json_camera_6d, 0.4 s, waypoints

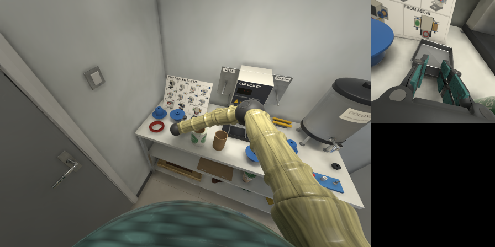R 51 7 1115, 49 -14 86, 82 41 -40, 31. Base. Camera 841, 0 -70 -72
{"arm": {"position": [0.051, 0.007, 1.115], "rotation": [0.297, -0.900, -0.318, 0.820, 0.411, -0.398], "gripper": 0.031}, "base": [0.000, 0.000, 0.000]}

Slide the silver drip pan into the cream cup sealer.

{"arm": {"position": [0.056, -0.053, 1.033], "rotation": [0.293, -0.909, -0.296, 0.810, 0.400, -0.428], "gripper": 0.000}, "base": [0.000, 0.000, 0.000]}
